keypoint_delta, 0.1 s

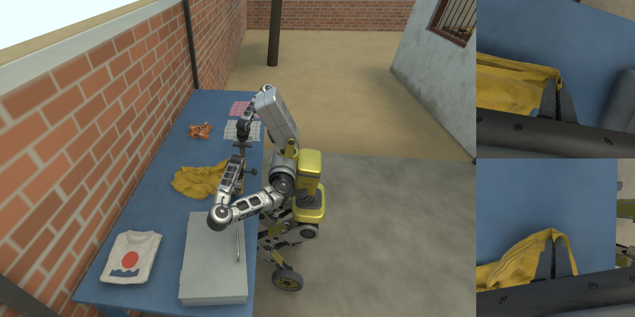R 14 930 1133, 0 100 0, 99 0 -11, 2. L -16 933 832, 0 100 0, -9 0 -100, 3. Base. Camera 1013, -1 65 76, 100 1 0

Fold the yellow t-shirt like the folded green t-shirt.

R504505500505500500496500501 L501503498499500504499500495 B500500500
